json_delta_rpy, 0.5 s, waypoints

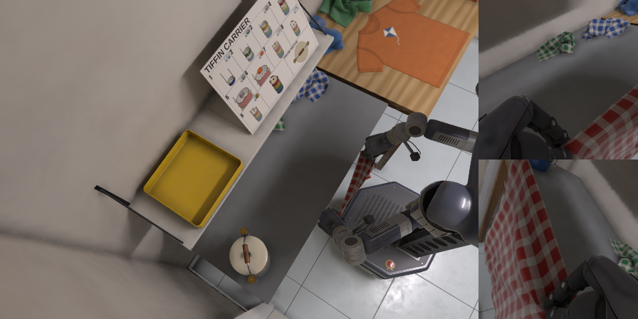R 283 -31 84, 0 0 -100, 70 71 0, 0, tips 15 40 125, 25 48 125, 7 53 127, -10 43 56, -22 42 51. L 286 268 131, -7 -33 -94, -98 21 0, 0, tips 15 -40 125, 25 -49 125, 8 -48 126, -10 -43 56, -22 -42 51. Base. Camera 296 580 1484, 29 -21 -93, -82 -56 -13

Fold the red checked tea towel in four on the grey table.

{"right": {"position": {"x": 1.1, "y": -0.8, "z": 1.5}, "rotation": {"roll": 0.0, "pitch": 0.0, "yaw": -0.1}, "thumb": {"thumb_x": 3.1, "thumb_y": 24.9, "thumb_z": -10.4}, "index": {"index_x": -4.7, "index_y": -10.5, "index_z": -4.2}, "middle": {"middle_x": -1.8, "middle_y": -12.6, "middle_z": -6.5}, "ring": {"ring_x": -0.2, "ring_y": -0.5, "ring_z": 0.1}, "little": {"little_x": 0.4, "little_y": 0.0, "little_z": 0.1}}, "left": {"position": {"x": 0.0, "y": 0.6, "z": 1.6}, "rotation": {"roll": -0.1, "pitch": -0.1, "yaw": 0.0}, "thumb": {"thumb_x": 2.1, "thumb_y": -24.6, "thumb_z": -10.7}, "index": {"index_x": -4.6, "index_y": 11.2, "index_z": -4.6}, "middle": {"middle_x": -3.1, "middle_y": 10.7, "middle_z": -6.0}, "ring": {"ring_x": -0.1, "ring_y": -0.3, "ring_z": -0.2}, "little": {"little_x": 0.4, "little_y": 0.0, "little_z": 0.0}}, "base": {"forward": -0.1, "left": 0.0, "turn_left": 0.0}}
